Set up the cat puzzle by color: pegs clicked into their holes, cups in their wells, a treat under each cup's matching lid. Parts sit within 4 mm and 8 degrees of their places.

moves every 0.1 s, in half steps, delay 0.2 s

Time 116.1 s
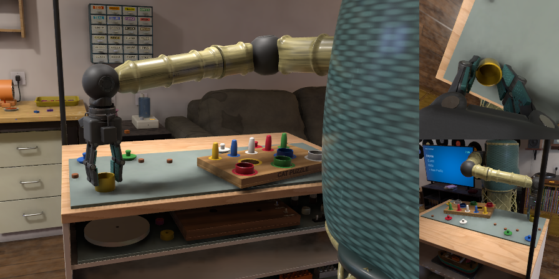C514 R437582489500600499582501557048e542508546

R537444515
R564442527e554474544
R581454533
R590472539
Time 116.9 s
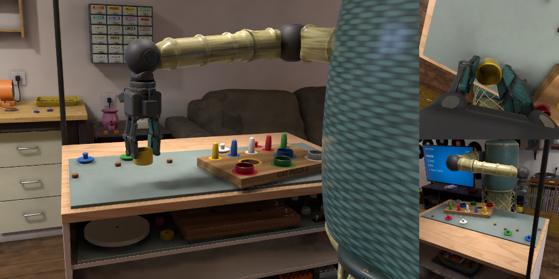C514 R463567499499600500582501557048e563498561

R597500544e596498540
R597500544e598502536
R597500541
R596502540
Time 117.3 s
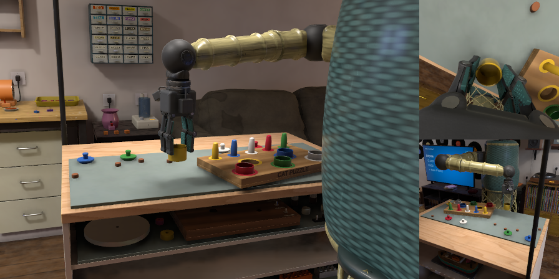C514 R484566509499600499582501557048e584498571

R597500541
R594500541e603502516
R594502541e608504513
R594504541e613504509
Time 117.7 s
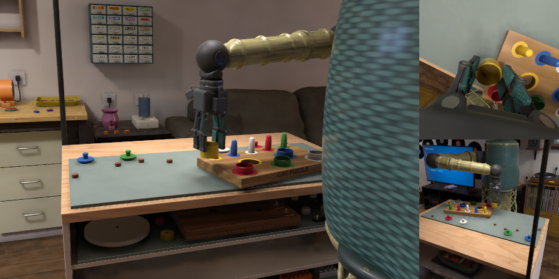C514 R505567518499600500582501557048e607497577

R590506539e605504502
R582510535e597506498
R559514525e568508496
R537514515
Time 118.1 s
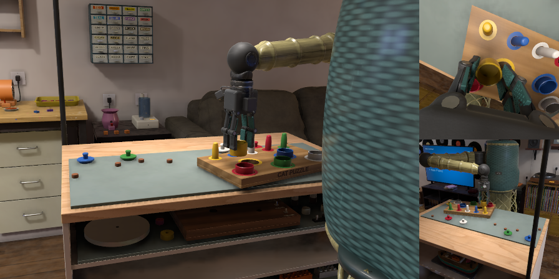C514 R526568527499600499582501557048e631498579

R516510508
hold
hold
hold
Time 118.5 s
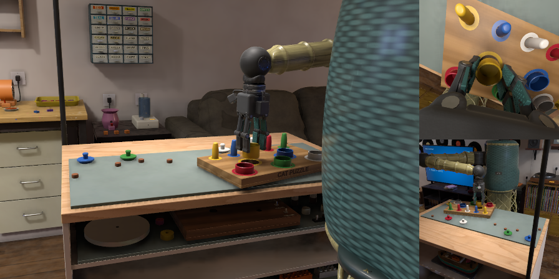C514 R533570530500600499582501557048e642499578

hold
R499500498
R496498498
R496498498
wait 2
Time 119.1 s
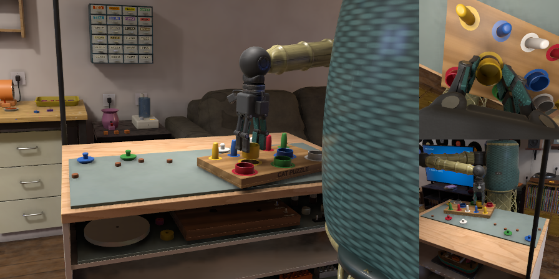C514 R532570530500600499582500557048e642499578

R499510498
R497520500
R498522501
R500520500
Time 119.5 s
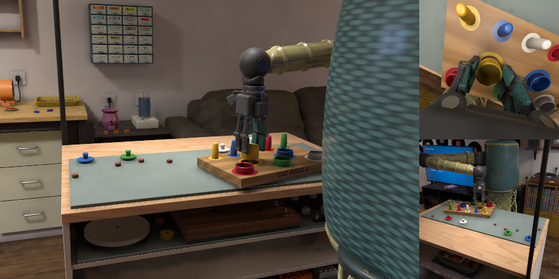C514 R532572530500600499582500557048e642500578

R502520499
R500522500
R500520500
R500514500
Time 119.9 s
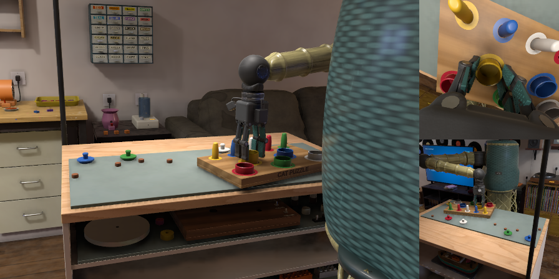C514 R532576530500600499582500557048e641502578

R499506498
hold
hold
hold
R500504500500500500518
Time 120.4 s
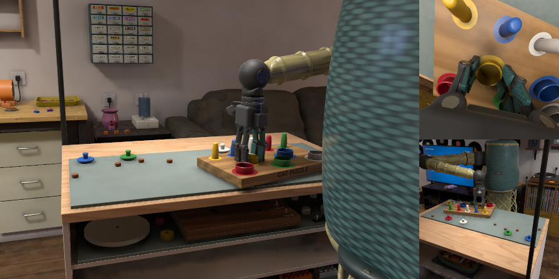C514 R532579530500600499582501557048e641503578

hold
R500502500
hold
R499488498e501500502
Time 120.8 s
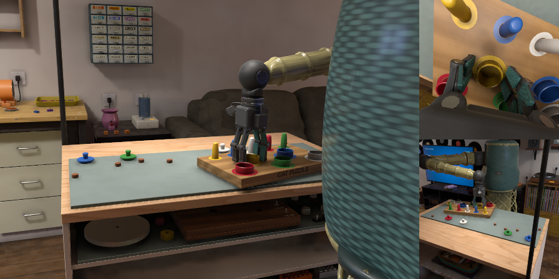C514 R532579530500600499582501557066e641503578

R499468498e502494499
R490446503
R473426508
R448430515500500500468
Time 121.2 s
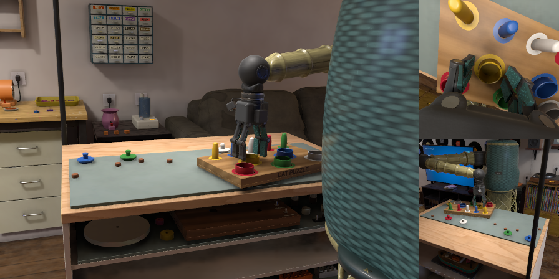C514 R532574530500600499582501557066e641503578

R425454524e436482502
R410480531
R404494533
R403500532
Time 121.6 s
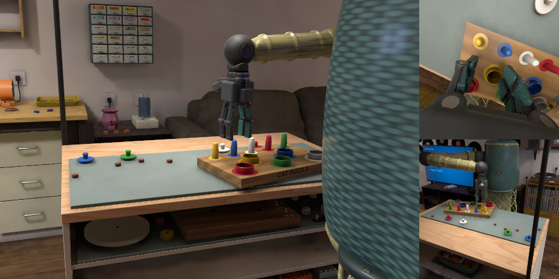C514 R519562534500600499582501557043e633496579

R403500532e417504493
R402504533e417506491
R403510532e417508488
R405518530e415512485
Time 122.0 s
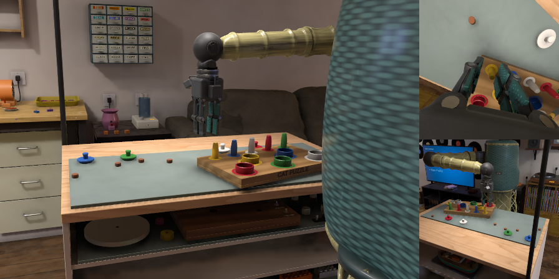C514 R498562542500600499582501557034e614495578

R409530529e418518482
R421548525e429526484
R440564521e446538486
R463562514
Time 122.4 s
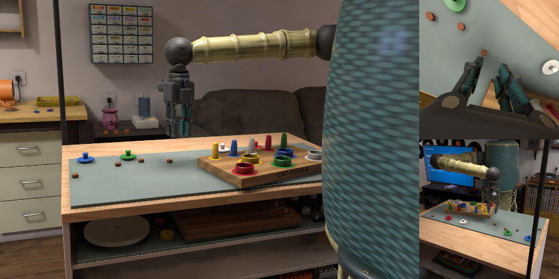C514 R477567548501600499582500557034e596498575

R485552504
R495528504
R500514500
hold
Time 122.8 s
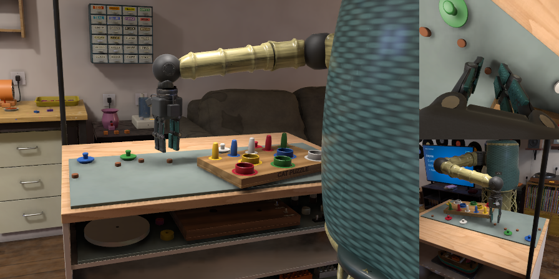C514 R470578551500600499582501557034e588504572

hold
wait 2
R503512500
R503522500
R500528500
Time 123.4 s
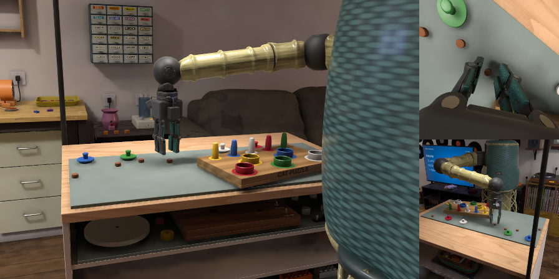C514 R470579551500600499582501557034e588505572

R497526500
R500520500
R502510499
R499504498
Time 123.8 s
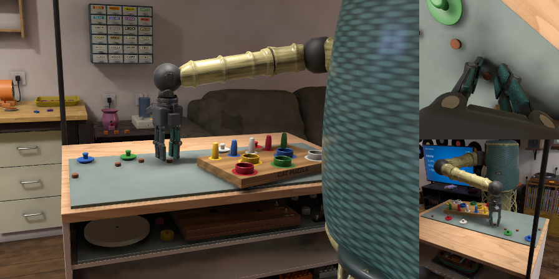C514 R470585551500600499582501557034e587508572

hold
R499500498
R502500499502500499480
hold
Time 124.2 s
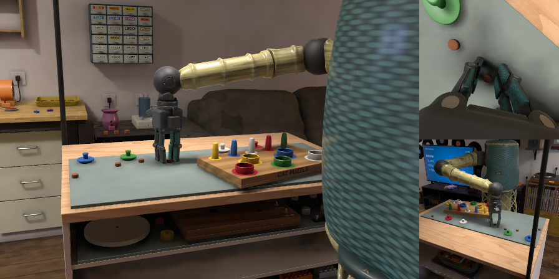C514 R470586551500600499582501557034e587508572

R499498498500500500500
hold
hold
R500500500
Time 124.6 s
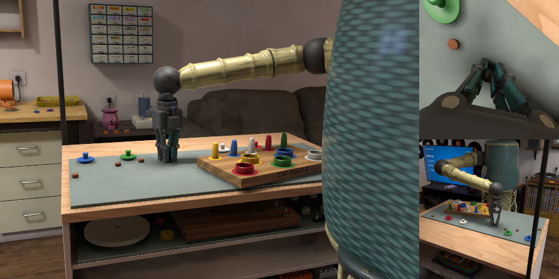C514 R470586551500600500582500557017e587508572

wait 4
R502500499
hold
hold
hold
R503476500
R506448498
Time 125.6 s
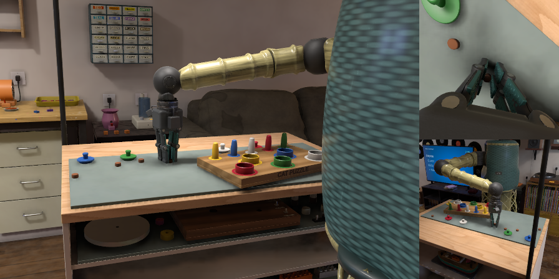C514 R470586551500600500582500557017e587508572

R522424493e525468509
R540412487
R564424481
R582440475
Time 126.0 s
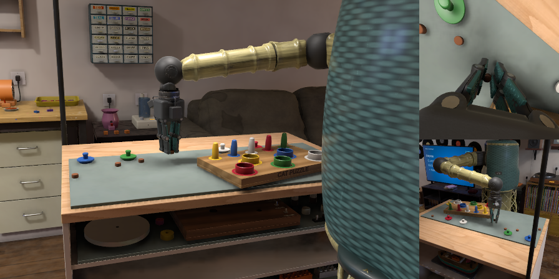C514 R472576550500600500582500557017e590503573

R595462470
R604476468e587490514
R606490467
R606496467
